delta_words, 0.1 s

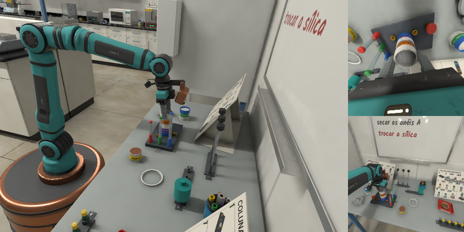R -3 456 845, 15 99 -3, 25 0 97, 58. Camera 588, 3 49 87, 100 -7 0

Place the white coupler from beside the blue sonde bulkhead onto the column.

R down 7 close 4
